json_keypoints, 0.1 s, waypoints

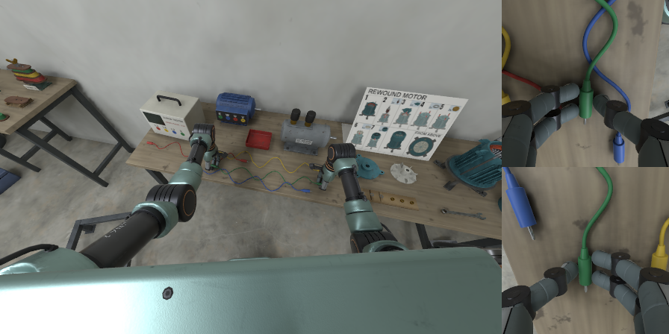R 475 -352 17, 0 -4 -100, 95 -31 1, 13, tips 0 -16 146, 12 15 147, -12 14 147. L 604 156 17, 1 3 -100, -92 39 0, 14, tips 0 17 146, 12 -14 147, -12 -14 147. Base. Camera 119 -4 743, 54 -3 -84, -5 -100 0
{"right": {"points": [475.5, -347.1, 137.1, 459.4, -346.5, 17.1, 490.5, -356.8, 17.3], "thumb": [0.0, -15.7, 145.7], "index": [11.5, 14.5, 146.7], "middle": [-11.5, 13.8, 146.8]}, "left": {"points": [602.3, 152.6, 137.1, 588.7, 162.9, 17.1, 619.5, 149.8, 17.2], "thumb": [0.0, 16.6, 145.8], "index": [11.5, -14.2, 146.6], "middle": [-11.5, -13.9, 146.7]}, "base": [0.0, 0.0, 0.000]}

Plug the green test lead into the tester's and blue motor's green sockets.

{"right": {"points": [477.2, -348.4, 133.6, 465.7, -349.1, 13.7, 484.8, -355.2, 13.6], "thumb": [0.0, -9.3, 143.7], "index": [11.5, 9.6, 145.1], "middle": [-11.5, 8.7, 145.3]}, "left": {"points": [603.3, 152.4, 133.1, 595.8, 160.1, 13.2, 614.2, 152.3, 13.2], "thumb": [0.0, 9.9, 143.9], "index": [11.5, -10.2, 146.7], "middle": [-11.5, -8.9, 146.7]}, "base": [0.1, 0.0, 0.000]}
